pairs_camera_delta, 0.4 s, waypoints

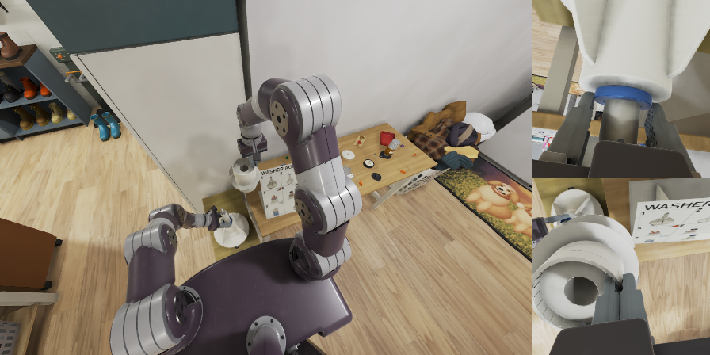R -49 -58 701, -1 57 82, 92 -32 23, 5. L -222 243 1016, 67 15 72, -39 -76 52, 52. Base. Camera 952, 0 -57 -82

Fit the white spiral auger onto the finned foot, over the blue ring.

R: position x=+0 y=-1 z=-2 rotation rx=-0.1 ry=-0.4 rz=+0.3 grip=-5 | L: position x=-1 y=+0 z=+0 rotation rx=+0.1 ry=-0.1 rz=+0.0 grip=-10 | base forward=+0 left=+0 turn_left=+0.0
